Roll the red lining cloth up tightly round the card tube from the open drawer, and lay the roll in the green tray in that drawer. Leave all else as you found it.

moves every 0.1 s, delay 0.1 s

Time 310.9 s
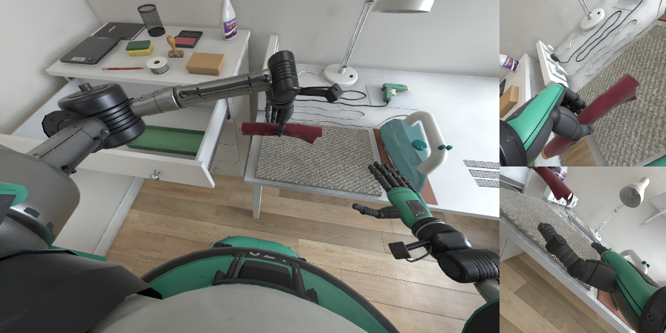C561 R595628286499594535497465594094t618539541i526644597m504654602r482645597l460623585e601564168 L520601339497599487477486404023t516480625i521441626m503443627r487445622l473451609e432557304

L444499510e452495485
L445499510e454493482
L445500509e456491479
L445499509e458489476
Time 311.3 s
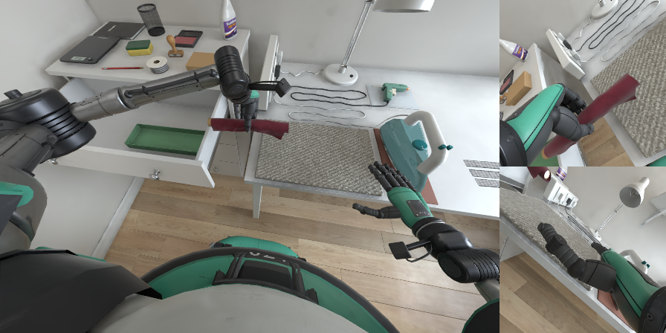C561 R595628286499594535497465594094t618539541i526644597m504654602r482645597l460623585e601564167 L496601343497599487477486404023t516480625i521441626m503443627r487445622l473451609e411554296

L445499509
L445499509
L444499510
L445499510
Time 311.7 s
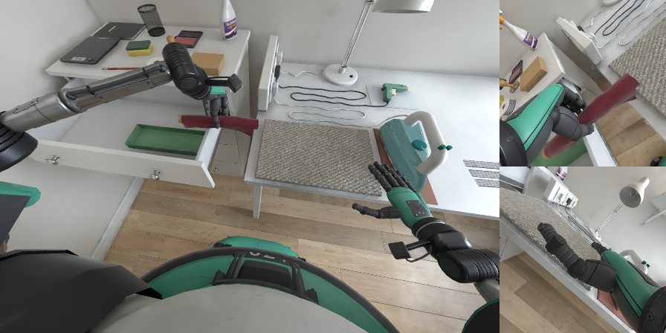C561 R595628286499594535497465594094t618539541i526644597m504654602r482645597l460623585e601564168 L472601347497599486477486404023t516480625i521441626m503443627r487445622l473451609e395549284

L445499510
L445500509
L446502510
L448505511
